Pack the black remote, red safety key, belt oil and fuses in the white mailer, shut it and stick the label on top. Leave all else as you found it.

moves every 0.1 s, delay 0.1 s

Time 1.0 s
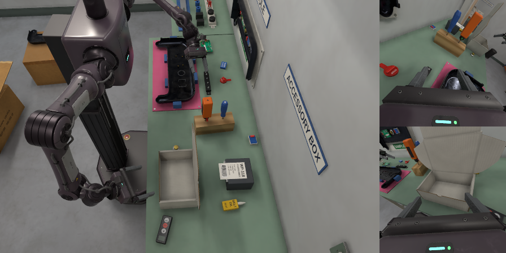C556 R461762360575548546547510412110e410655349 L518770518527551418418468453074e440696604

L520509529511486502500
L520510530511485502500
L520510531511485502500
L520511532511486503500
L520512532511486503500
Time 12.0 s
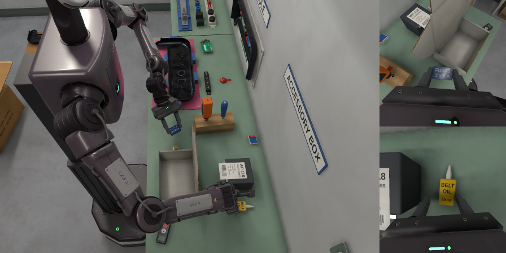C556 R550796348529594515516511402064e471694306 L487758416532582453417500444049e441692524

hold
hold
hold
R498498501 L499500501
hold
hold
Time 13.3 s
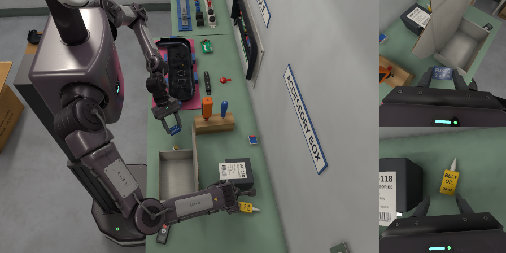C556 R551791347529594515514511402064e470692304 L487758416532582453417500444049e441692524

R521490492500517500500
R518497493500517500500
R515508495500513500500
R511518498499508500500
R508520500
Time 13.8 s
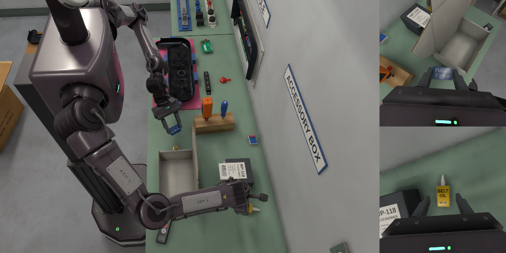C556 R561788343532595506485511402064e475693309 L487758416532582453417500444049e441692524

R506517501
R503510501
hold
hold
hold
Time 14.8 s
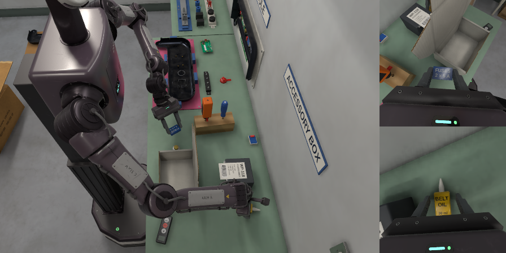C556 R565797343532595504482510402061e479696317 L487758416532582453417500444049e441692524

hold
hold
R498497500
R497485500500500500495
R495472500
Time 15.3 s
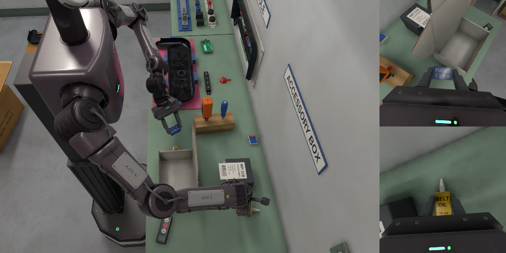C556 R564796343532595504482510402040e478696316 L487758416532582453417500444049e441692524

R494468499
R494471499
R496482500
hold
hold
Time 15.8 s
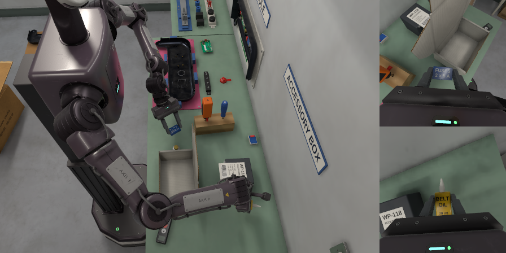C556 R562783343532595504482510402040e476691308 L486758416532582453417500444049e441692524

hold
hold
R498499500
hold
hold
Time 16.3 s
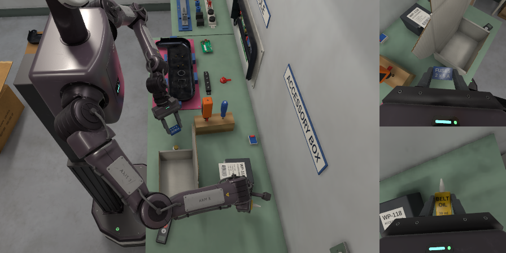C556 R562783343532595504482510402040e476691308 L487758416532582453417500444049e441692524

hold
R493487494501500500500
R486476487503502500500
R476472477504504500500
R467474470505505500500
R462476468505506500500
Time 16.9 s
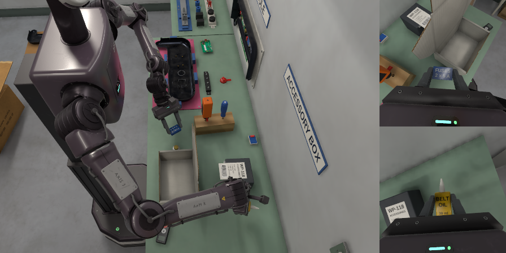C556 R557775337532594506479514403040e469688300 L487758417532582453417500444049e441692524

R460480469505506501500
R459483471505505501500
R458484473505505500500
R454486476505505500500
R451488480505505500500
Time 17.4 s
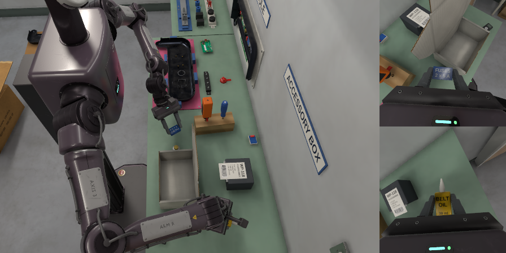C556 R535765320533594512469522408040e449671282 L487758416532582453417500444049e441692524

R449489487504504500500
R448491494503502500500
R449494507502500500500
R452498520501498499500
R459501532499495499500
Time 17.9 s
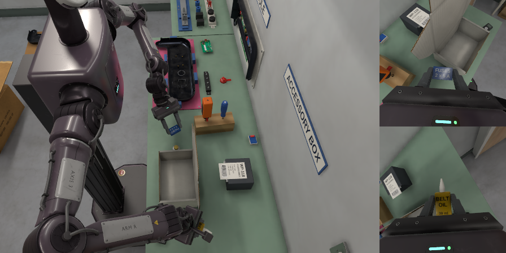C556 R508760315534593516464529411040e437643277 L487758416532582453417500444049e441692524

R466504541498493499500
R474506547497492499500
R481507550497492499500
R487508552496491500500
R490510553496491500500
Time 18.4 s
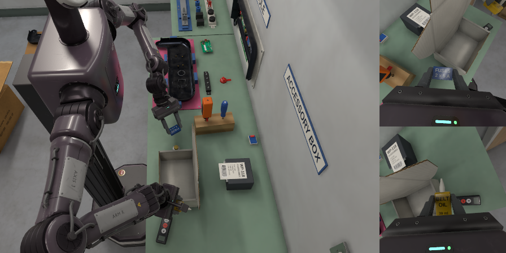C556 R491762337534593517476526407040e437646277 L487758416532582453417500444049e441692524

R494511553496491499500
R496512552496491499500
R498513552495491499500e516562522
R500515552495491500500
R502519551496490500500
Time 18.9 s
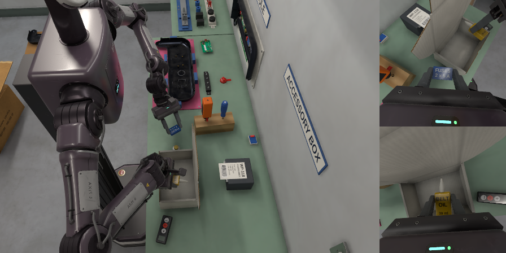C556 R488769366532594515492518402040e443678283 L487758416532582453417500444049e441692524

R502523547496491500500
R502529538497493499500
R501534528498495499500
R500534514499497500500
R500531503
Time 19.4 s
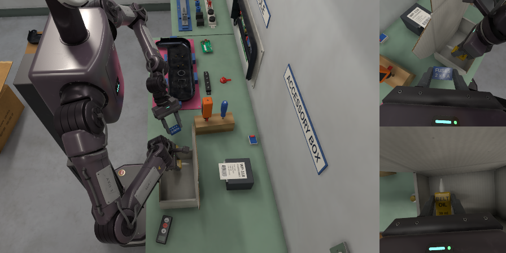C556 R490784388530595512507511401040e452701301 L487758417532582453417500444049e441692524

R499524499
R499517499501500499511
R499508499
R499502499
hold
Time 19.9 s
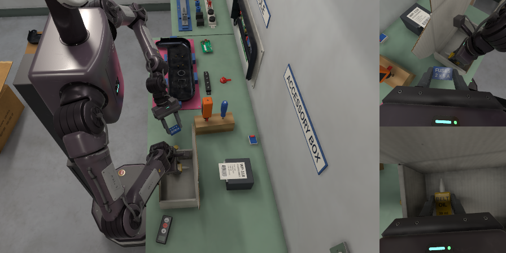C556 R490795389530594513508511401040e454703304 L487758417532582453417500444049e441692524

hold
hold
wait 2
R499486500
R499472499
R497466490500497500500
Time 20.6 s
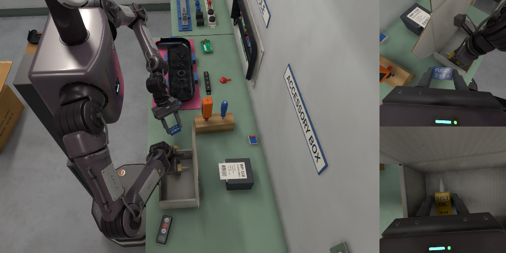C556 R490793389530594513508511401051e453703304 L487758417532582453417500444049e441692524

R496467479500494499500 L499500498
R496472467500491498500 L500504485e511510490
R497476457500489497515 L503508471e517521478
R498478452500489497500 L506513459500501499500
R500478452500489497500 L508517452
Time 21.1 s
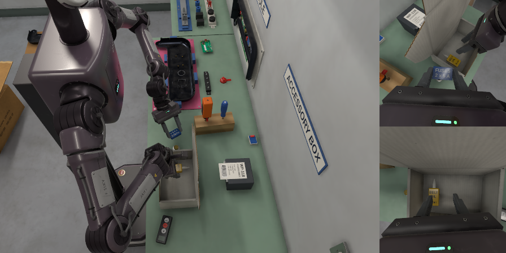C556 R489777376531594517521510403051e449687289 L487760411532582453417500444049e445697519

R502478453500488497500 L506521450
R504478454500488497500 L504522451
R505479455500487497500 L503522452
R505480454500486497500 L504521452
R503481454501484497500 L507521453
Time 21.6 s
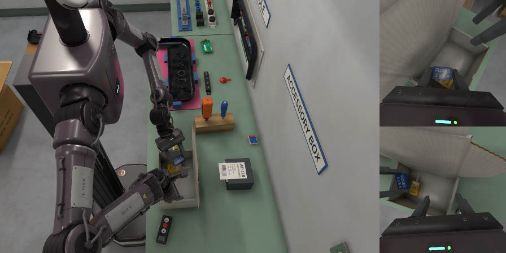C556 R491765349531592524543509410066e439656277 L491772383532582452417501445049e454711495

R501482455502484498500 L509521453
R501485463502488499500 L509523456500500501500e506508450
R501487473501492499500 L509524463e502505455
R500492487501496499500 L505527480
L501529496
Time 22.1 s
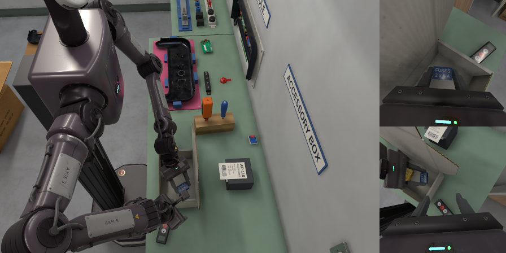C556 R492756327527590534564509424066e432635278 L496785358531582453417500445049e459716469

L499525503
L499517503499500500512
R499500501 L499509502
hold
hold
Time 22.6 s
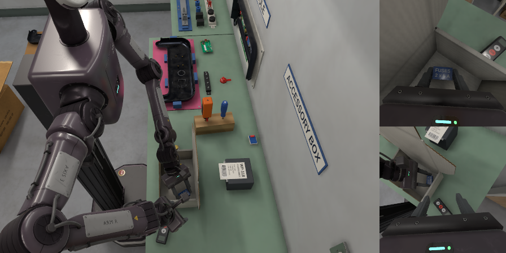C556 R493755327528590534565509425066e431635278 L497796357532582452417500445049e459717464

hold
hold
hold
hold
hold
hold
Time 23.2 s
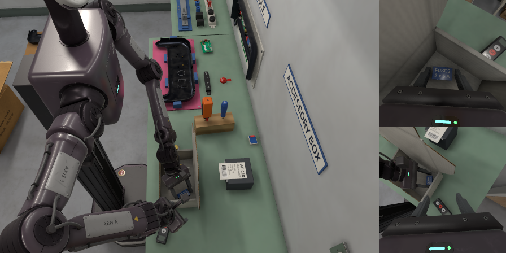C556 R493756326528590534565509424066e431635278 L497796357531582452417500445061e459717464

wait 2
R499499502 L499485501
L498471502500499500500
L495465511501497500500
L490467522502495500500e494501524
L487471535502493500500
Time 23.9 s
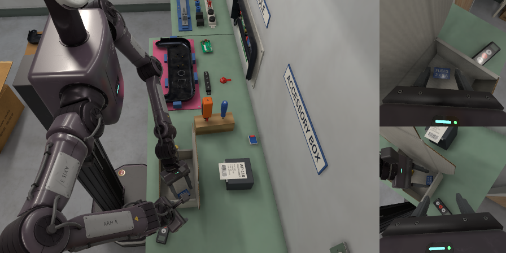C556 R493756327528590535565509424066e431635278 L496786358532582453418500443061e459716469

L485477544502492501500
L487482551502491501500
L491485553502491501500
L495487554503491501500e483491540
L498489554503490501503e480490538
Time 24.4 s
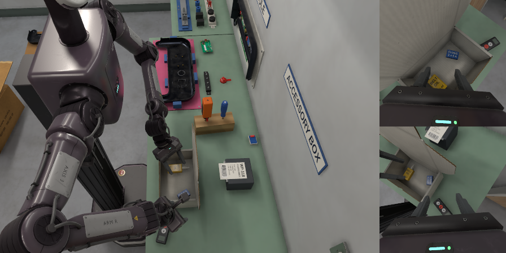C556 R493756327528590535565509424066e431635278 L490774382537584461427501431061e453714491

L501491555502490501500
L504492556502490501500
L507494556502489501500
L509496555501489501500
L511498554501489500500
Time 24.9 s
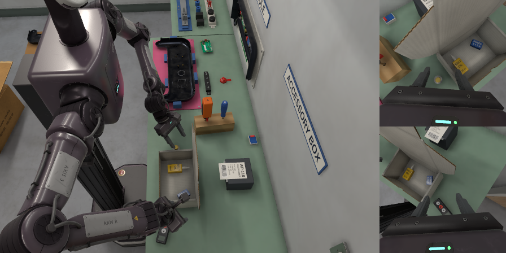C556 R493756327528590535565509424066e431635278 L491769412542587473442503419064e443705512

L513499554501489500500
L515500554501489500500
L517501553501489500500
L518502552501490500500
L519503552501490499500
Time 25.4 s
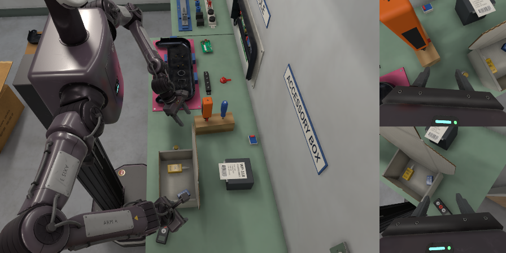C556 R493756327528590535565509424066e431635278 L499768441546587483460504409064e435691526

L520504552501490499500
L521505551500490499500
L523506550500490499500
L524506549500490499500
L524507548500490498500
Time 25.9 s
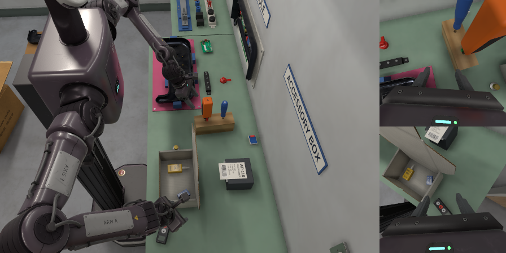C556 R493756327528590534565509424066e431635278 L511771469549587493478505403064e432681532

L525508548500491498500
L525509547500492498500
L526510546499491498500
L526511545499491498500
L527511545499492498500
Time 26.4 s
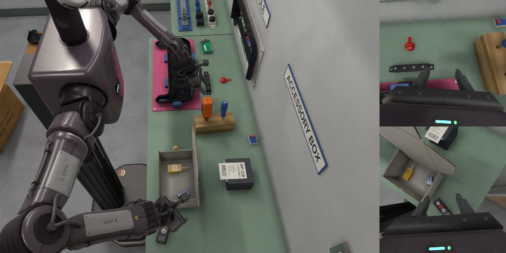C556 R493756327528590534565509424066e431635278 L526776495553585501495504400064e433679533

L527512545499493498500
L527513544499493498500
L527514543499493497500
L527516540499494497500
L524521527499496498500
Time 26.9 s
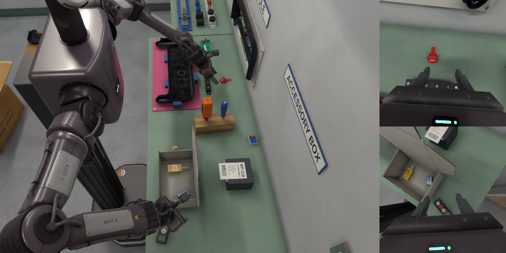C556 R493756327528590534565509424066e431635278 L541784520555583507510502400064e439685529

L521524513500497499500
L516522505
L512517502
L505509500500500499500
L500502500
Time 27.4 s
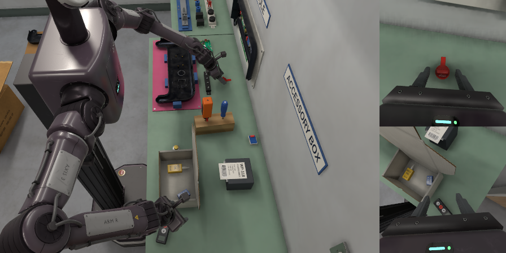C556 R493756327528590534565509424066e431635278 L552795528556582508514500401064e451695518

hold
hold
L500501500
L501502500500500500471
L501501500
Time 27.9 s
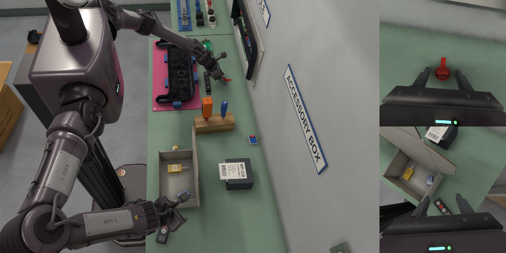C556 R492756327528590534565509424066e431635278 L553796528557582508514500401064e451695518

hold
L499499500
hold
hold
hold
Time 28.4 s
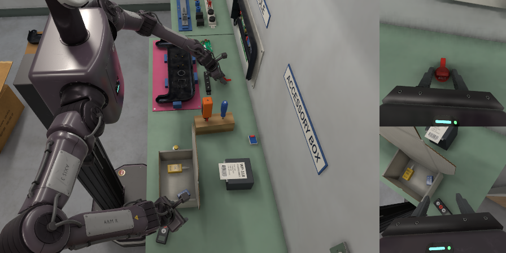C556 R493756327528590534565509424066e431635278 L553797528557582508514500401039e452696517

hold
L498497500
L495486499
L491474499
L489469499
L490472499
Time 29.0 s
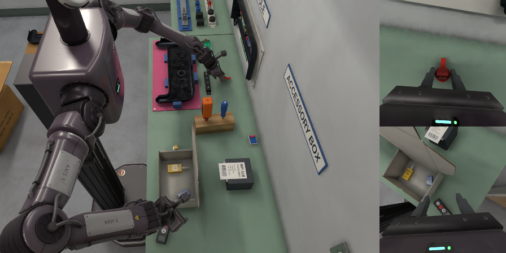C556 R493756327528590534565509424066e431635278 L552791528557582509514500401039e448692521

L494483499
hold
hold
hold
L496490494500499500500
